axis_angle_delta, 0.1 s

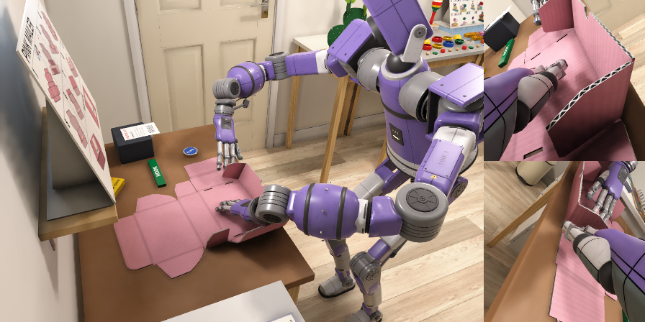R 526 -246 819, 29 -7 -96, 18 98 -2, 29, tips 55 104 75, 27 143 97, 5 153 103, -18 144 97. L 571 59 784, 3 -3 -100, -19 98 -4, 30, tips 56 -104 74, 27 -142 98, 5 -155 100, -17 -143 99. Base. Camera 891 691 1538, -35 -73 -59, -91 41 2

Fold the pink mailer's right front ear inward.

right position: 1.7 2.8 0.5; rotation: -0.33 -0.02 0.95 8.0; gripper: 2.9; thumb: 0.0 0.0 0.0; index: 0.0 -0.1 0.0; middle: -0.1 0.1 -0.1; ring: 0.0 0.0 0.0
left position: -0.4 1.0 -1.9; rotation: 0.92 0.40 0.02 6.3; gripper: 1.5; thumb: 0.0 0.0 0.0; index: 0.0 0.6 0.6; middle: -0.2 3.0 2.4; ring: 0.0 0.2 0.3
base: 0.0 0.0 0.0
